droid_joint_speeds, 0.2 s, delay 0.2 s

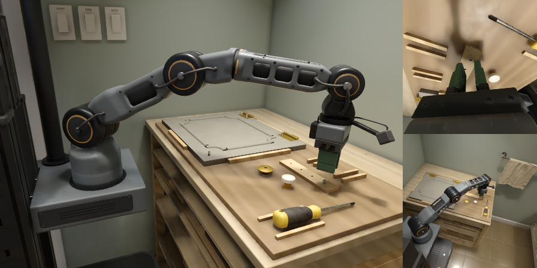R joints 36 55 42 0 84 21, 553 -363 74, -1 1 -100, -84 -54 0, 20. Torso joints 352. Base. Camera 50 -822 362, 36 87 -33, 93 -37 1

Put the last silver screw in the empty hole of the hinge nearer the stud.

[0.01, 0.04, 0.13, 0.00, -0.17, -0.01, 0.78, 0.000, 0.000, 0.000, 0.00]
